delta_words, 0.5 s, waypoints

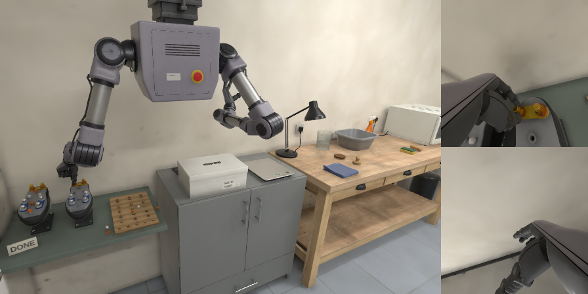R 104 149 1405, 64 -68 35, -73 -41 55, 96, tips 15 -12 123, 26 105 124, 5 106 125, -16 106 122, -40 102 103. L -724 623 1139, 0 100 -1, 79 -1 -61, 2, tips 14 -34 124, 21 -59 125, 5 -43 64, -12 -42 57, -27 -39 52. Base. Camera 813, 1 34 94, 100 -3 0

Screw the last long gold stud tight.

R right 0 L left 2 away 3 cw 54 close 2t503486495i499513494m500499499r500499499l500499499 B500500500
